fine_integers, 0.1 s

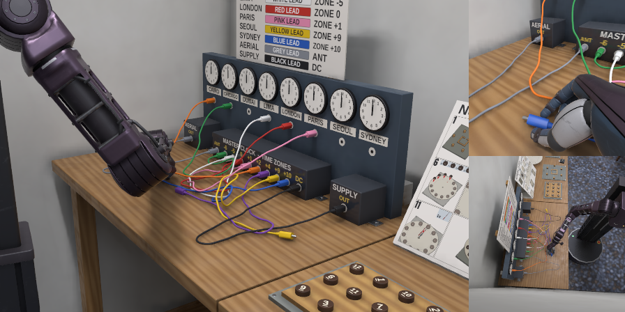R 391 -446 12, 58 31 -75, 46 -89 -1, 8, tips 13 25 104, 13 54 106, 5 37 63, -8 34 56, -18 33 50. Base. Camera -922 -109 492, 87 -38 -31, -40 -92 0
39147,-44631,1154,-27123,-6576,-10143,810,1305,2454,10436,1319,5386,10570,530,3662,6261,-841,3366,5573,-1783,3325,5034,0,0,0

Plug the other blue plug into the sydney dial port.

39209,-44584,1032,-27126,-6570,-10128,238,1205,2854,10436,1319,4786,10570,515,3613,6196,-844,3369,5599,-1740,3327,4956,-4,-7,1
